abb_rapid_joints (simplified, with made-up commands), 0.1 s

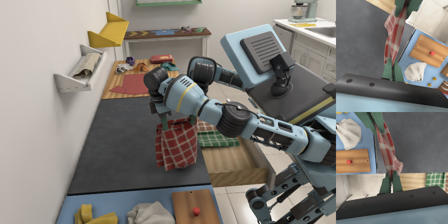R joints 143 10 -78 88 97 -103 69, 502 9 1044, 21 2 -98, 18 -98 2, 7. L joints 141 -6 -75 30 -87 115 51, 616 36 1042, -11 -2 -99, -19 98 0, 4. Torso joints 303. Base. Camera 658 977 1600, -5 -88 -46, -100 8 -4
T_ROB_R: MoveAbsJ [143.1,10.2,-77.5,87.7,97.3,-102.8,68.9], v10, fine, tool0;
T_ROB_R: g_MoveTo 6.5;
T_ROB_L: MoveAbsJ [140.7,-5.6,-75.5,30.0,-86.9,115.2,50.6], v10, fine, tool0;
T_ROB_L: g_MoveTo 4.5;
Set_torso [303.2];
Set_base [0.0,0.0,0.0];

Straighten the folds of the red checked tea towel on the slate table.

T_ROB_R: MoveAbsJ [143.2,10.2,-77.5,87.8,97.4,-102.8,68.9], v10, fine, tool0;
T_ROB_R: g_MoveTo 5.5;
T_ROB_L: MoveAbsJ [140.7,-5.6,-75.5,29.9,-86.9,115.2,50.5], v10, fine, tool0;
T_ROB_L: g_MoveTo 0.0;
Set_base [0.1,-0.1,0.0];
